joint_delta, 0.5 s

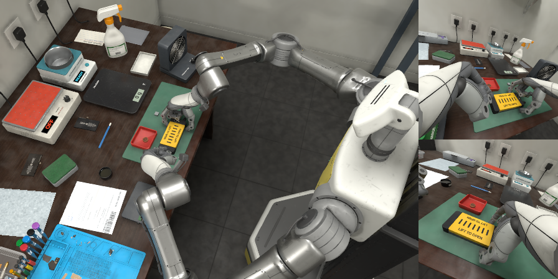R joints 70 36 -52 93 -123 69 -120, 648 49 21, -6 32 -95, 98 22 1, 41, tips 13 12 130, 17 90 131, 7 47 79, -11 44 70. L joints 28 51 -3 115 -115 67 -115, 602 186 95, 16 -76 -63, -98 -20 -1, 0, tips 23 -48 87, 19 -52 135, 6 -47 80, -11 -44 71. Torso joints 478. Camera 191 632 1109, 26 -46 -85, -86 -51 1

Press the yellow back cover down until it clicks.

R503501502500504503498501t500499500i500500500m500500500r500500501 L566454423442485511439500t500500500i500499500m500500500r500500501 T501
